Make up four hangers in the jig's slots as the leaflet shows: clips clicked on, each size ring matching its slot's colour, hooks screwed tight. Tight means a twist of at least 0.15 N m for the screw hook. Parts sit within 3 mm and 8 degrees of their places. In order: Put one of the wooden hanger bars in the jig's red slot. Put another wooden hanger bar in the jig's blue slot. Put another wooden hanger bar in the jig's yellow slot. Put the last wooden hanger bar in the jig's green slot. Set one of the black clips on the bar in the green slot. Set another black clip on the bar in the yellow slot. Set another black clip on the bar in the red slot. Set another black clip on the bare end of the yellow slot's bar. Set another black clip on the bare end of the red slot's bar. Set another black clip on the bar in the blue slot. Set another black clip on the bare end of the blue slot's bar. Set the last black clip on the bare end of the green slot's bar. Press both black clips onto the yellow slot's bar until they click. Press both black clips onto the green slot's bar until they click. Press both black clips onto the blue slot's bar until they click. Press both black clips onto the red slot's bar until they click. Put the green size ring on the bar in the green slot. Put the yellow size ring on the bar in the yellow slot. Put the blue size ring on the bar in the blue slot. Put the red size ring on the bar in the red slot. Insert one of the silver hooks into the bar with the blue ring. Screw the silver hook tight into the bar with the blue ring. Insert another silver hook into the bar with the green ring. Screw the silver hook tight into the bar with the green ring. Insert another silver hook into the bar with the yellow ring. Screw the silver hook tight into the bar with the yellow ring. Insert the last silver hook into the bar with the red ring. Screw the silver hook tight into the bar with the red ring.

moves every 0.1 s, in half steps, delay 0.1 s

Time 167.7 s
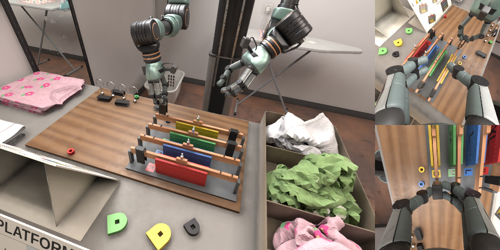C540 R483603405522597490470497405013t500485645i512515647m488514646e492549488 L532573384431571485478500598036t500527645i512474646m488474646e595553466

hold
R502502502498500498500
R502506502
R500506504500500498500
R500504502
R500508502
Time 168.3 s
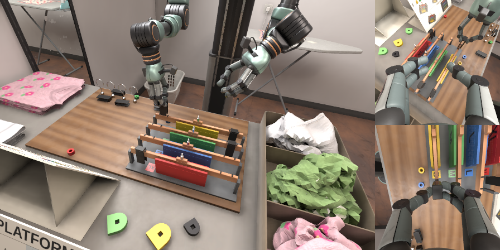C540 R483604405523597490470497405013t500485645i512515647m488514646e491549488 L532573384431571484478500598036t500527645i512474646m488474646e595553466

R502512502
R502518502
R500524502
R500532502
R500540502
